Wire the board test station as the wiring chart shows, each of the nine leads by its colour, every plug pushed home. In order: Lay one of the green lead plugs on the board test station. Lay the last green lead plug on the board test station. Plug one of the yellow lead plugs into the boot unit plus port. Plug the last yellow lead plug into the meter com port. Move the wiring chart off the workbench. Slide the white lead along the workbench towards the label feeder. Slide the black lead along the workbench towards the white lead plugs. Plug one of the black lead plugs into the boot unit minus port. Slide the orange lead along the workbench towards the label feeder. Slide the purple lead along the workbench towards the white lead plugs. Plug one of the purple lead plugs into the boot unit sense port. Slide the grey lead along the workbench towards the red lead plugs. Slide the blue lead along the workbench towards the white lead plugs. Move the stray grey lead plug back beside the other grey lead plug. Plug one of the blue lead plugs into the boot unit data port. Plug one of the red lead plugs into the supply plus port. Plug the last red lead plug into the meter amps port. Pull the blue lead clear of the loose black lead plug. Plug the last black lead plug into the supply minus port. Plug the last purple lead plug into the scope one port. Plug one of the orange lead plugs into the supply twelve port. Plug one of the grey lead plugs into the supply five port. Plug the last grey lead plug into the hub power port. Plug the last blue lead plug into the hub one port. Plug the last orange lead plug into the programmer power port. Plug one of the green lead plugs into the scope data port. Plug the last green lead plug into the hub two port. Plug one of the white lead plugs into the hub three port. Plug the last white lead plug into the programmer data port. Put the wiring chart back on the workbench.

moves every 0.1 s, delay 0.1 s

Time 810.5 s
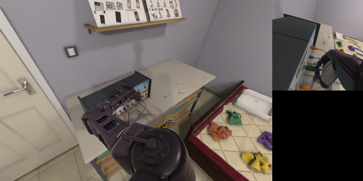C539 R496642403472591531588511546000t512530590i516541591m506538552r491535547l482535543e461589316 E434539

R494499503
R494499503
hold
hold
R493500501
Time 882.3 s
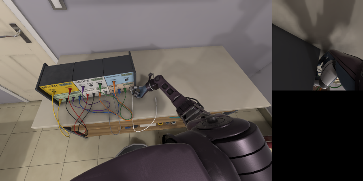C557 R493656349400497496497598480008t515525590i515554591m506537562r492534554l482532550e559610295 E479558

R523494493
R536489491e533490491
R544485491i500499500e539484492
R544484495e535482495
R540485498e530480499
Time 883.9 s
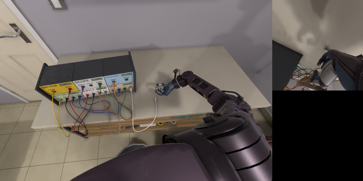C557 R529644346400497496497598480008t515525591i515554591m506537562r492534555l482533550e586593292 E479558

R499481499e499482501
R499475499e500476501
R499470499e502473500
R499469499e503472500
R499472500e501474501
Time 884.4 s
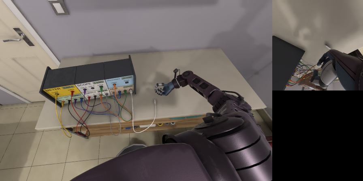C557 R529643346400497496497598479008t515525591i515554591m506537562r492534555l482533550e586593291 E479558

R499475499e500476501
R499476499e499477501
R499476499e499476500
R499476499e499476501
R499476500e499476501
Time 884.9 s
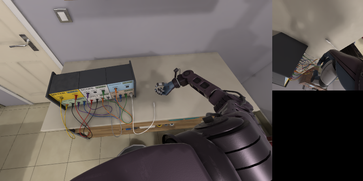C557 R529642346400497496497598480008t515525591i515554591m506537562r492534555l482533550e587591291 E479558

R500479500e498478501
R499485499e496483501
R499493499
hold
hold
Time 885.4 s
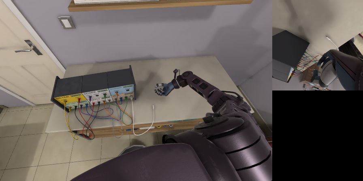C557 R529644346400496496497598480008t515525591i515554591m506537562r492534555l482533550e586594292 E479558

hold
hold
hold
B501505500
B503518501
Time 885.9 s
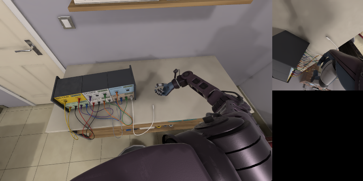C558 R529644346400496496497598480008t515525591i515554591m506537562r492534555l482533550e585593291 E479558

B506534502
B508545503
B508551504
B508548504
B507539503
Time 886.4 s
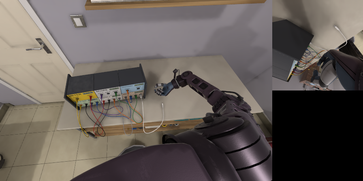C557 R529644346400497496498598480008t515525591i515554591m506537562r492534555l482533550e588593292 E479558

B504524502
hold
hold
hold
hold
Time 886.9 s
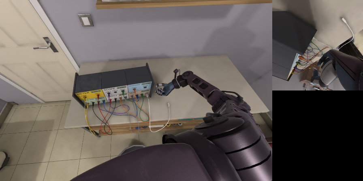C557 R529644347400496496497598479008t515525591i515554591m506537562r492534555l482533550e585593292 E479558

hold
hold
hold
hold
hold
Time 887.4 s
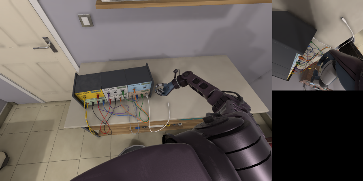C557 R529644346400497496498598480008t515525591i515554591m506537562r492534555l482533550e586593292 E479558

hold
hold
R511502489504502494500t499498500i499502500
R524506480509503488500
R530512478515505481500i500502500
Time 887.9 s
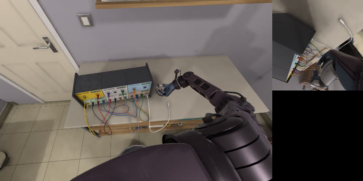C558 R532645344400501498502598483009t515524591i515554591m506537563r492534555l482533550e588592290 E479558

R528518483518506477500
R524521488518507473500
R521521491517507472500
R517518494515507474500
R515517494513506476500
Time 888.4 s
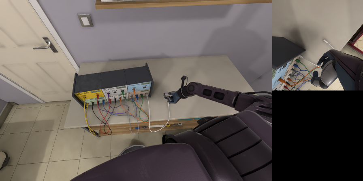C557 R546656338411544516545589510011t514523591i515556591m506537563r492534555l482533550e602576282 E479558

R514518494512507476500e501511487
R516520494513508473500e497528476
R517521495513509470500e489544466
R518521496513510468500e479554461
R518524496511511468500e468561459
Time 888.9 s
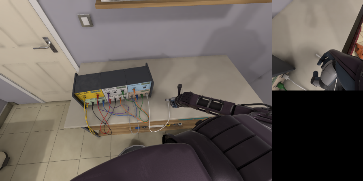C557 R555667336441572537580557518011t514523591i515556591m506537563r492534555l482533550e599589271 E479558

R518526496510512467500e457562461
R516529495508512467500e446560467
R513533495506512468500e436555474
R507536496504511473500e435545483
R502538497502507482500e443532492
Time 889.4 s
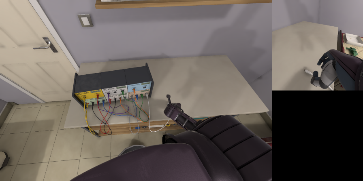C557 R564681335490584554599508506011t514523591i515556591m506537563r492534555l482533550e574616257 E479558

R499531497e460519497
R499518497500502497500e480509499
Re493503500
hold
hold
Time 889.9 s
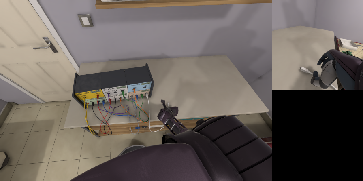C557 R564690335498584555600500503011t514523591i515556591m506537563r492534555l482533550e564621256 E479558

R499507509
R500514518501501500500
R499517518
R499517511501501500500
R499515504501500500500
